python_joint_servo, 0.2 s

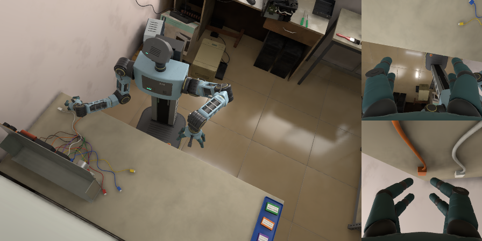R joints 6 0 38 104 -59 -98 -19, 254 -585 48, -46 -67 -58, 83 -56 -1, 32, tips 18 -24 131, 19 24 131, -19 24 131, -19 -24 131. L joints 153 40 -129 74 -50 109 -65, 455 299 461, 0 0 -100, 0 -100 0, 112, tips 19 66 131, 19 -66 131, -19 -66 131, -19 66 131. Torso joints 645. Base. Camera 1026 295 1730, -46 -5 -89, -28 96 8
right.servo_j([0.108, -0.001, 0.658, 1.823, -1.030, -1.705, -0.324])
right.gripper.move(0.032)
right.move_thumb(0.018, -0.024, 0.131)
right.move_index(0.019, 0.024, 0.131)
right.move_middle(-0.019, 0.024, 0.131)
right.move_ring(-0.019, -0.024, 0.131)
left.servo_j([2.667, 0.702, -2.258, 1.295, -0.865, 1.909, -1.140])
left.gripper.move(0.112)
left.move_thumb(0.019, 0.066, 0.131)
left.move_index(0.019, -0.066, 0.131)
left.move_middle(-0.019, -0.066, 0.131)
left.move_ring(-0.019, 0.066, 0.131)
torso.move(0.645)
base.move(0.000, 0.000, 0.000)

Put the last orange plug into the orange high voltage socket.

right.servo_j([0.106, 0.001, 0.674, 1.747, -1.033, -1.667, -0.244])
right.gripper.move(0.022)
right.move_thumb(0.018, -0.019, 0.131)
right.move_index(0.019, 0.020, 0.131)
right.move_middle(-0.019, 0.020, 0.131)
right.move_ring(-0.019, -0.020, 0.131)
